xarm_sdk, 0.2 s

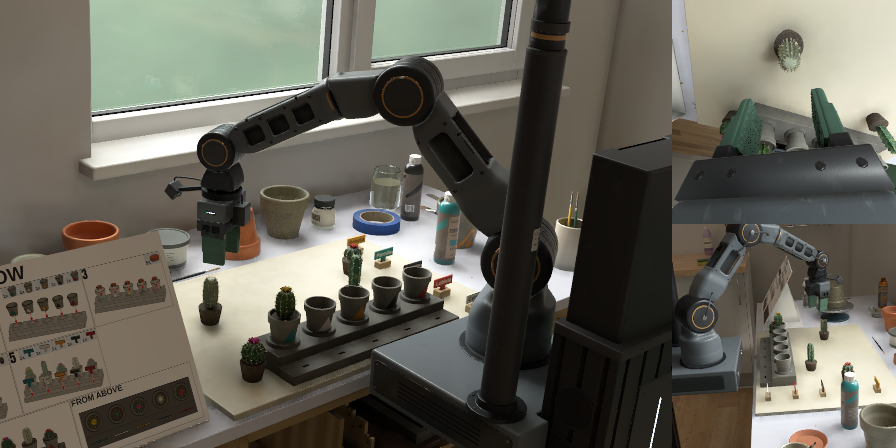R 491 275 160, -1 -1 -100, 54 -84 0, 54. Base. Camera -858 1238 846, 69 -63 -35, -65 -75 7
arm.set_servo_cartesian([491.2, 275.3, 160.4, -179.9, 0.9, 32.6])
arm.set_gripper_position(487)
base.move(0.0, 0.0, 0.0)

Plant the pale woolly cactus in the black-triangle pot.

arm.set_servo_cartesian([515.1, 277.9, 134.7, -180.2, 0.3, 30.9])
